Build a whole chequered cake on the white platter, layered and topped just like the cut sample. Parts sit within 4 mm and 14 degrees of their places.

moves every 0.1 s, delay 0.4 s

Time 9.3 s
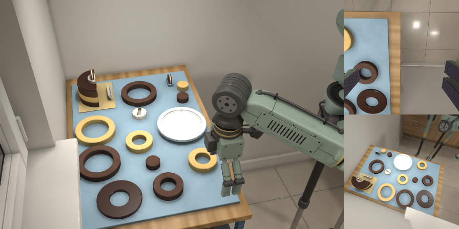C541 R526678400500600500523500403120e608646374

hold
B501497500
B503489500
B506479500
B509472500
B509471500
B507476500
B504485500
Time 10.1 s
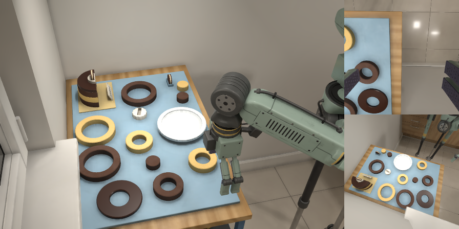C541 R523678405500600500523500403120e606646377

hold
hold
hold
hold
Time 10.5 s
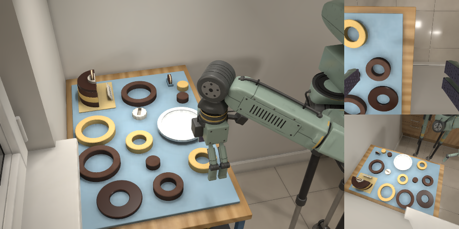C541 R519678414500600499523500403120e600646387

hold
hold
R494501503499503499500
R486502508497507498460
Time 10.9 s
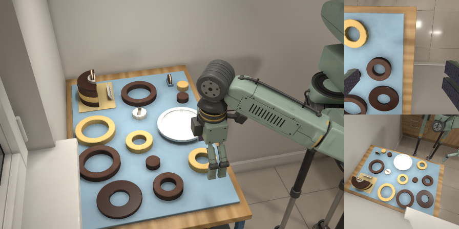C541 R519678413500600500523500403120e600646386

R478503513495512497460
R474504516494515497460
R472505517494517496460
R471506518494518496460e462495517
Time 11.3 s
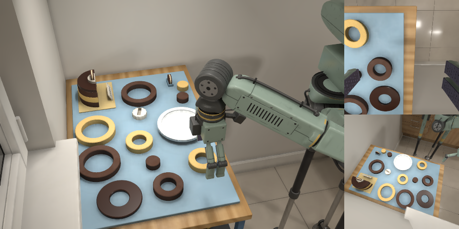C541 R516679414501600498519498402119e596646387

R472506518493518496460
R475506517493517496460
R476506517493518496460
R475506516494518496464
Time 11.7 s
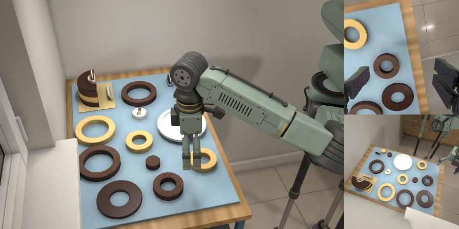C541 R505681421506599489495489401088e581645393

R476506516494517496500
R477507516493517497500
R477507516493518497500e477499520
R478507515494518496500e479499520
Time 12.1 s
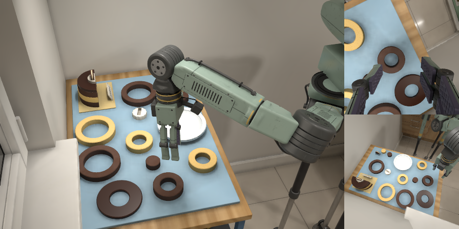C541 R493683429508597477466481408047e567645400

R478507515494518496500
R478507515493517496500
R478507515493518497500
R479507515494518497500
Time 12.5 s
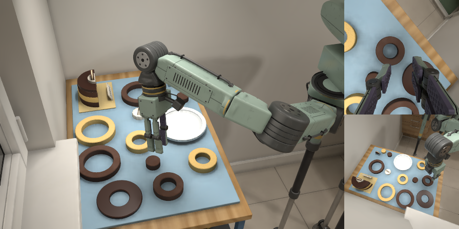C541 R484686434507594467445476420034e556645409

R479508514494518496500
R478509514493518496500
R477509514493517496500e486502520
R478509514494518496500e487501520
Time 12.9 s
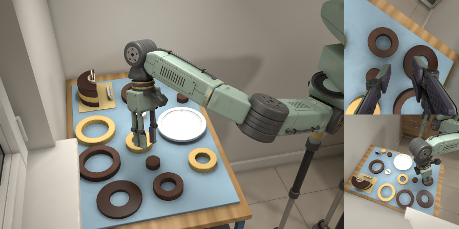C541 R475689440503590457425473439034e548647417

R478509514494518496500
R477510514494518497500
R476510514493518497500
R477510513493518496500
